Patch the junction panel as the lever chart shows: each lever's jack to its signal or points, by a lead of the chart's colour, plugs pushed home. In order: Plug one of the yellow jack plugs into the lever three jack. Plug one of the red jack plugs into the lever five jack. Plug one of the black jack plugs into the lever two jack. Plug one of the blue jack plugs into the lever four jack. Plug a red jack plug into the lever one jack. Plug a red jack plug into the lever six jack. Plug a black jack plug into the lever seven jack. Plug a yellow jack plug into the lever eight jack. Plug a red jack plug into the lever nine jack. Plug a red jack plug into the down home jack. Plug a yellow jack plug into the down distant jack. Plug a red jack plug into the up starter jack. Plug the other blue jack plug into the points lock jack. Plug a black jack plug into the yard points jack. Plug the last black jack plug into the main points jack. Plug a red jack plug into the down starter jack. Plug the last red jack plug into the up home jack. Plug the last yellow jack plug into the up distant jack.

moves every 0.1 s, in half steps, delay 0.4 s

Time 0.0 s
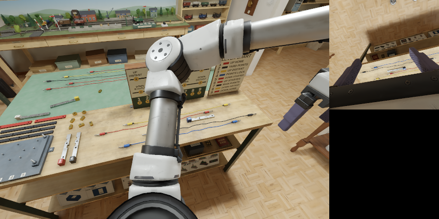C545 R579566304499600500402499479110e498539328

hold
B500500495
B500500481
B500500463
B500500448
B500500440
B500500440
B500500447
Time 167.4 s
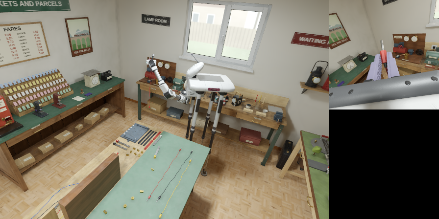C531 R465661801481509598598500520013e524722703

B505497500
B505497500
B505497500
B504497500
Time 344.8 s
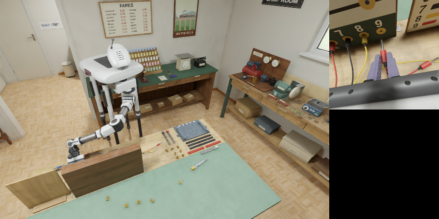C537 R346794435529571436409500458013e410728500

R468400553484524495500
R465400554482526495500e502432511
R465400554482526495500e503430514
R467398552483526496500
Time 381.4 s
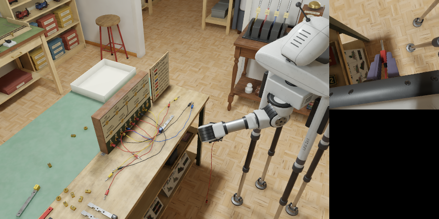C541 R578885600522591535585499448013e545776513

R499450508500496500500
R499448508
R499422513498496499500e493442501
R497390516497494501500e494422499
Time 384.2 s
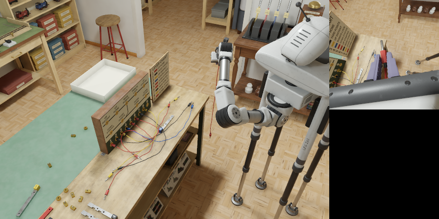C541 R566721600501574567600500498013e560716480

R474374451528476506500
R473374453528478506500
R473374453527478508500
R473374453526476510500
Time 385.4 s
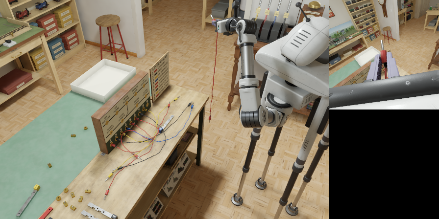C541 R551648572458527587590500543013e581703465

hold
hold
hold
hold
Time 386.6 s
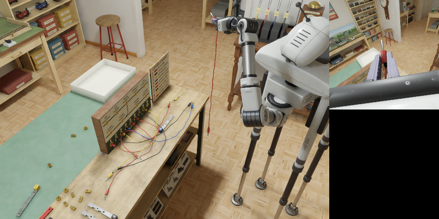C541 R550646572457526587589499545013e582702464

hold
hold
hold
hold
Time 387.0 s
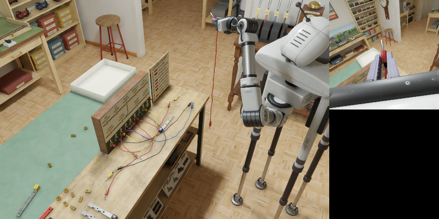C541 R550646572457526587589499545013e582702464

hold
hold
hold
hold
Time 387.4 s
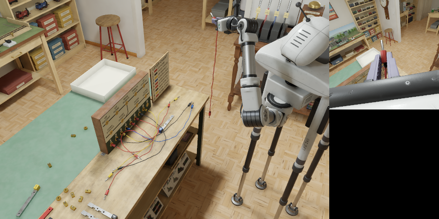C541 R550646572457526587589499545013e582702464

hold
hold
hold
hold
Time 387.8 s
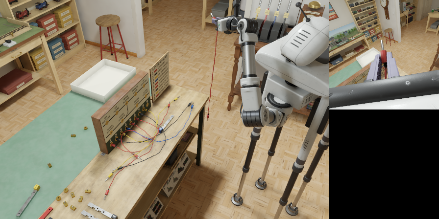C541 R550646572457526587589499545013e582702464

hold
hold
hold
hold
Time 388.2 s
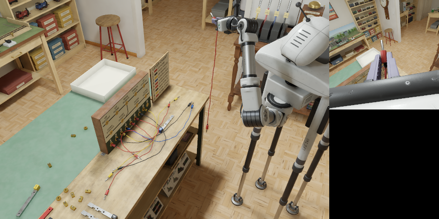C541 R550646572457526587589499545013e582702464

hold
hold
B505501499
B512503496
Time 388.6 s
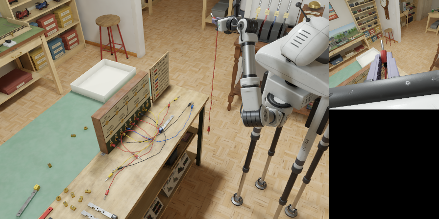C541 R550646572457526587589499545013e582702464

R496502498 B522505493
R495502496502500501500 B531507490
B540509487
B547510484
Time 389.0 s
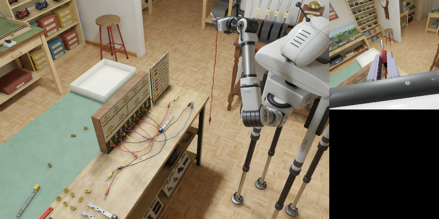C541 R550646572457526587590499544013e582702464

B553511482
B558513481
B563514480
B567514479
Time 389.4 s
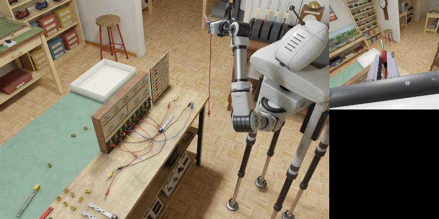C541 R541646565460525588591500542013e571702457

B569514477
B570515477
B569515477
B568514478
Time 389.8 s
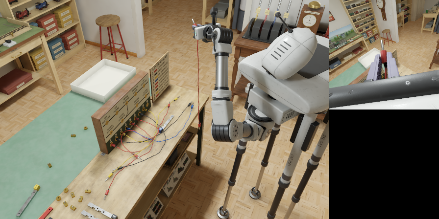C541 R524646554465525590593500536013e549702445

B565514479
B561513480
B555512482
B549511484
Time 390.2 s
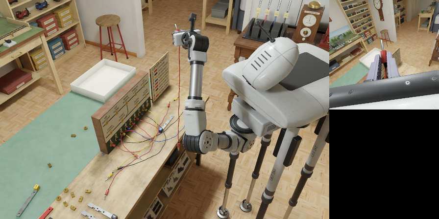C541 R506647543470525592595499531013e521702432

B542509486
B535507488
B526506491
B517504495
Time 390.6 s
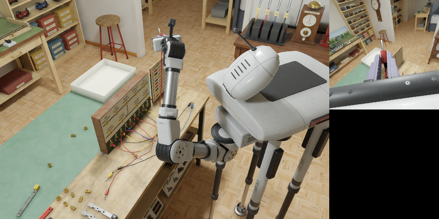C541 R486647533477525594597499524013e496702422

B508502498
hold
hold
hold
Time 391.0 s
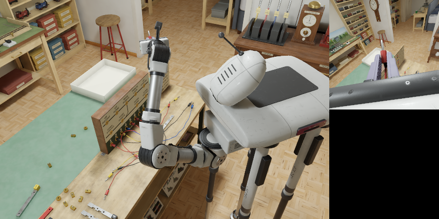C541 R476647529479525595598499521013e481702417

hold
hold
hold
hold
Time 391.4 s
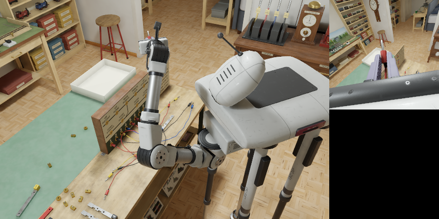C541 R475646529480525595598499521013e479702416

hold
hold
hold
hold
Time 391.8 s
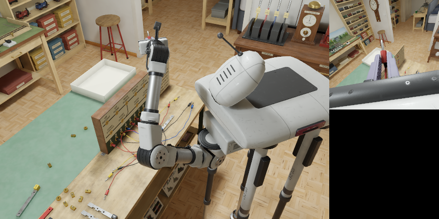C541 R475647528480525595598499521013e479702416

hold
hold
hold
hold
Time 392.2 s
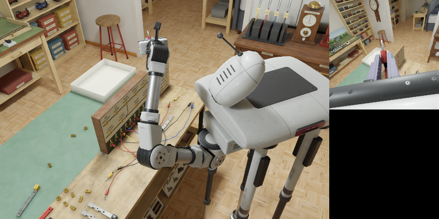C541 R475647528480525595598499521013e479702416

hold
hold
hold
hold
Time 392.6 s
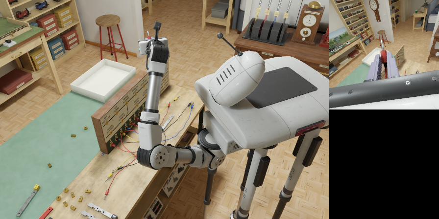C541 R475647528480525595598499521013e479702416

hold
hold
hold
hold
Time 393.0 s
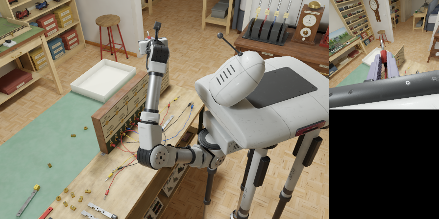C541 R475647528480525595598499521013e479702416

hold
R498500500
R494500499
R487500496
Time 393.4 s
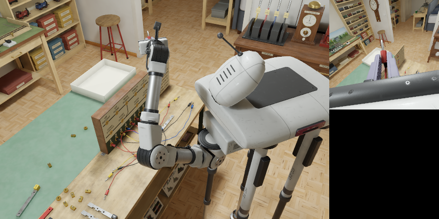C541 R475647528480525595598499521013e479702416

R481500495502502500500
R475500494
R469500493502502500500
R461500491502502500500
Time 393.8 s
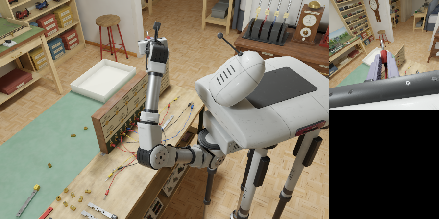C541 R475647528480525595598499521013e479702416

R453500488502504500500
R445500487504504501500
R440500486504504501500
R434500483504504501500
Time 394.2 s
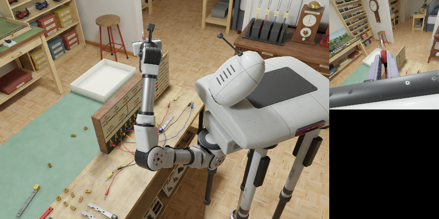C541 R469647527481524595598499520013e477705417

R430500482504504501500
R420500480504504501500
R414500479506504501500e473526526
R408502478506506501500
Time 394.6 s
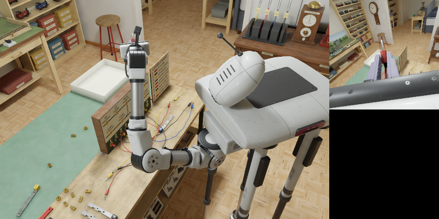C541 R457646524484521596599499517013e473709418

R404504478506506501500
R407506476506506501500
R413506477506504501500
R420508480504504501500
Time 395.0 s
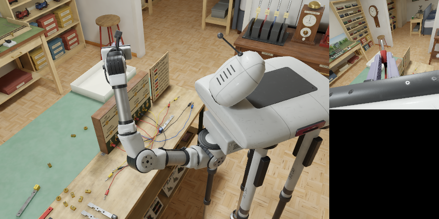C541 R440647519487518598599500513013e468715422

R426512483504504501500
R432516484504504501500
R438518485504504501500
R445520489
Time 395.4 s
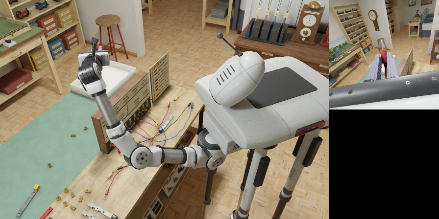C541 R420648514492514599600500508013e463717429

R453522490502502500500
R459522491502502500500
R465520490502502500500
R473518493
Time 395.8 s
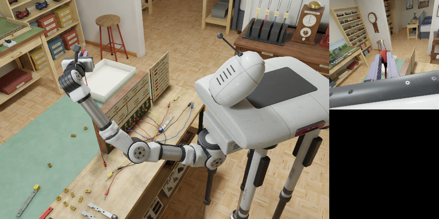C541 R408650511495511599600500505013e462717435

R478516496502502500500
R484510497
R490506496
hold
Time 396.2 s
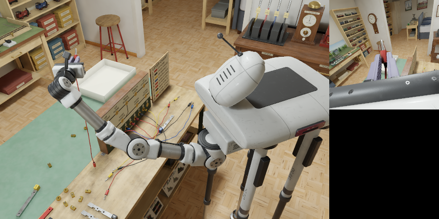C541 R398655509497509600600500503013e461716439

hold
hold
hold
hold
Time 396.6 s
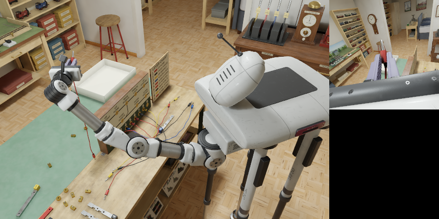C541 R395657508498508600600501502013e460716441

hold
hold
hold
hold
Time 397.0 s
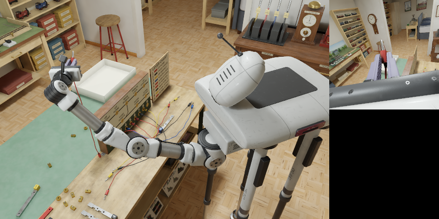C541 R395657508498509600600500502013e460716441

hold
hold
hold
hold
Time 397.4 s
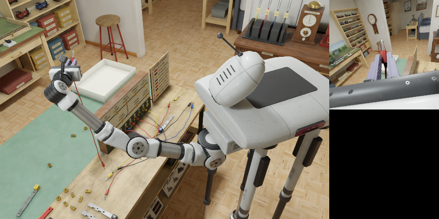C541 R395657508498509600600500502013e460716441

hold
hold
hold
hold
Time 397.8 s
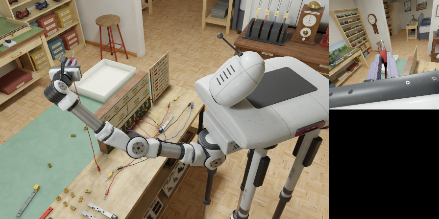C541 R395657508498509600600500502013e460716441

hold
hold
hold
hold
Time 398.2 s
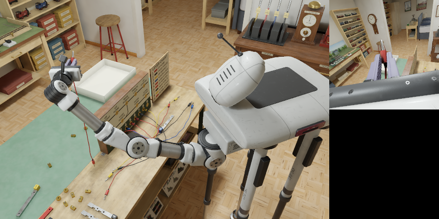C541 R395657508498509600600500502013e460716441

hold
hold
hold
hold
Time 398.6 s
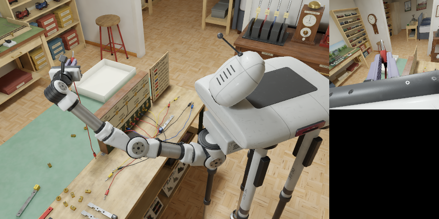C541 R395657508498509600600500502013e460716441

hold
hold
hold
hold
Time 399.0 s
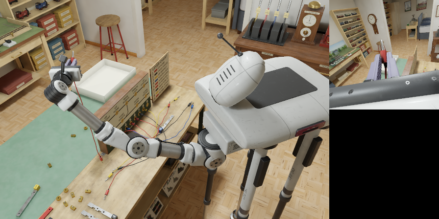C541 R395657508498509600600500502013e460716441

hold
hold
hold
hold
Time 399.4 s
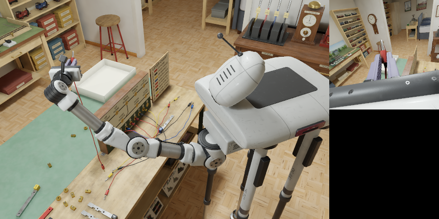C541 R395657508498509600600500502013e460716441

hold
hold
hold
hold
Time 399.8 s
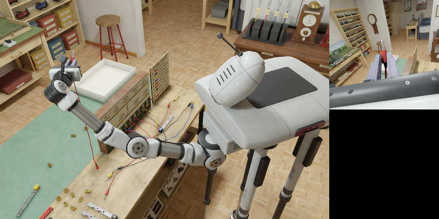C541 R395657508498509600600500502013e460716441

hold
hold
hold
hold
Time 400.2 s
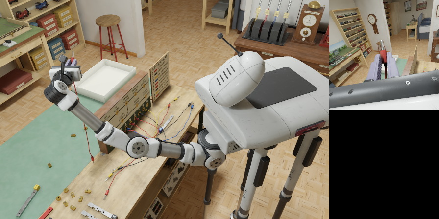C541 R395657508498509600600500502013e460716441

hold
hold
hold
hold
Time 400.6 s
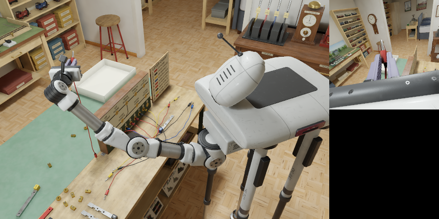C541 R395657508498509600600500502013e460716441

hold
hold
hold
hold
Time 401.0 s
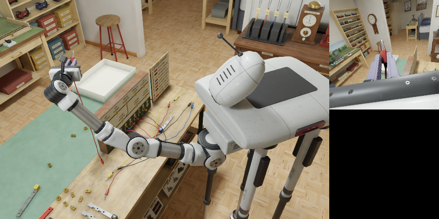C541 R395657508498509600600500502013e460716441

hold
R507510507498498500500
R517524517496496499500
R533544530494492499500
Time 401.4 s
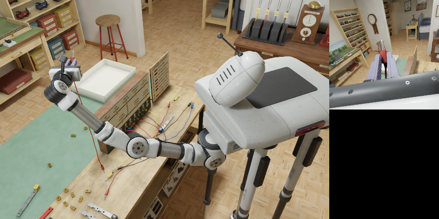C541 R395657508498509600600500502013e460716441

R548560541494488499500
R556574550492486499500e493584446
R562578553490488498500e500570455
R563580557490488498500e508550455
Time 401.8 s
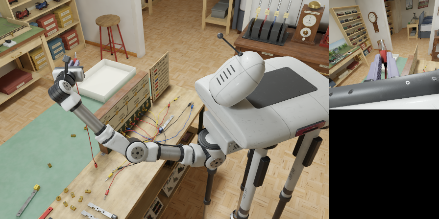C541 R398661511495511599600500505013e459720438

R562580555490486498500e514536454
R562580555490486498500e512526464
R561582557490486498500
R561580557490486498500
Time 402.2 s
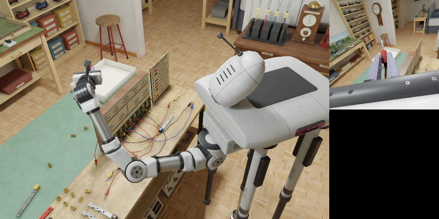C541 R410677521486517598599500515013e458737427

R561580557490486496500
R561580557490486496500
R561580557490486496500
R561582557490486496500e500472510
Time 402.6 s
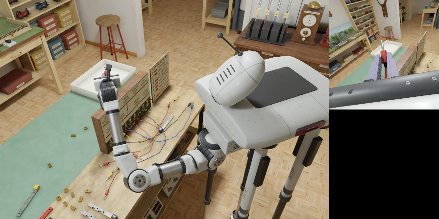C541 R423694534475524594597500525013e461743418

R559582557489486496500e492476523
R557582558491486494500
R555584558491486494500
R555584558491486494500
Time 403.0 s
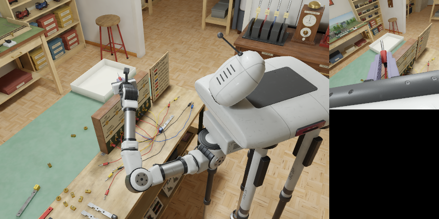C541 R435711546466531589593500535013e463739415

R553586558489484494500
R551586559489484494500
R548588561491484494500
R546588561491484492500
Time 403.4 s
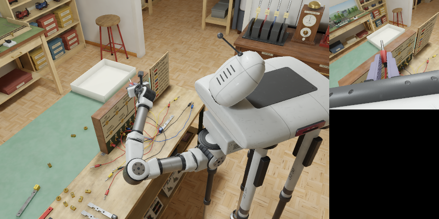C541 R447729558459538583589500545013e460734422

R544590560489484492500
R541590560489484492500
R539592559489484492500
R536594561491484492500
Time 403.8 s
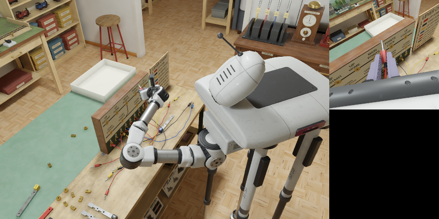C541 R458748570451545575584500555013e455732440

R534594561491482490500e511528613
R534594563490482490500e519532613
R534594563490484490500e525538606
R532596560491484490500
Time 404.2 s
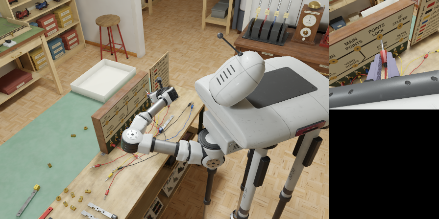C541 R466767583446553565576500565013e453734464

R530594560491484490500
R524594563491484490500
R515594565493482491500
R499594567495482491500
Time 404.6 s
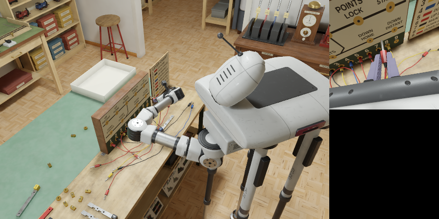C541 R473787596442561553567500574013e457742488

R487590567495482493500
R473580560497486495500
R467564551499490496500
R466542535
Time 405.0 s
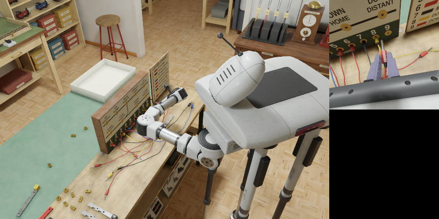C541 R477807610440568542557500582013e465753507

R472522520
R482506509
hold
hold
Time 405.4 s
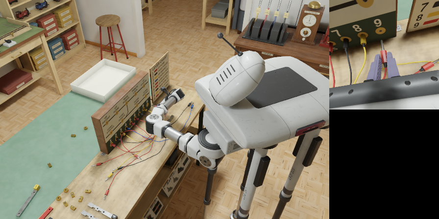C541 R471823622438571534548500587013e475763519

hold
hold
hold
hold
R500498502
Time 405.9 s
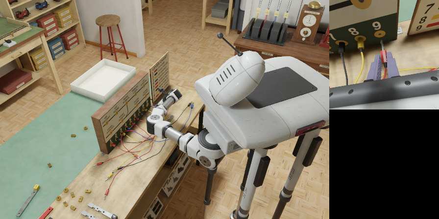C541 R468824624438571535549500587013e476765520

hold
R500500500
hold
R498500500
R491500503
R485500506500502502500
R483500507
R482500509
